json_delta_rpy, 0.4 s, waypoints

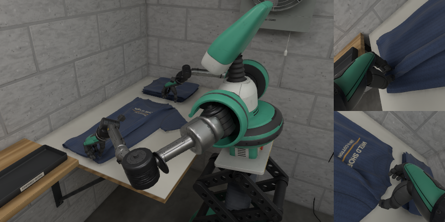R 521 -344 870, 0 1 -100, 98 -20 0, 73, tips 15 2 124, 21 90 125, 4 91 126, -13 91 121, -28 93 108. L 575 255 828, 0 -4 -100, -100 1 0, 0, tips 17 -40 124, 21 -55 126, 5 -53 125, -13 -47 122, -28 -49 109. Base. Camera -141 969 1563, 41 -78 -47, -89 -47 1

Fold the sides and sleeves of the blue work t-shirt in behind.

{"right": {"position": {"x": 0.1, "y": 0.0, "z": -0.2}, "rotation": {"roll": -0.1, "pitch": 0.2, "yaw": 0.0}, "thumb": {"thumb_x": 0.1, "thumb_y": 0.1, "thumb_z": 0.0}, "index": {"index_x": 0.1, "index_y": 0.1, "index_z": 0.0}, "middle": {"middle_x": 0.0, "middle_y": 0.1, "middle_z": 0.0}, "ring": {"ring_x": 0.0, "ring_y": 0.2, "ring_z": 0.0}, "little": {"little_x": 0.0, "little_y": -0.7, "little_z": 0.5}}, "left": {"position": {"x": -0.6, "y": -0.8, "z": 1.1}, "thumb": {"thumb_x": 3.9, "thumb_y": -37.9, "thumb_z": -22.1}, "index": {"index_x": -1.5, "index_y": 24.1, "index_z": -12.1}, "middle": {"middle_x": 0.3, "middle_y": 11.4, "middle_z": -5.8}, "ring": {"ring_x": 0.0, "ring_y": 0.1, "ring_z": 0.0}, "little": {"little_x": 0.1, "little_y": 0.0, "little_z": 0.0}}, "base": {"forward": 0.1, "left": 0.0, "turn_left": 0.0}}
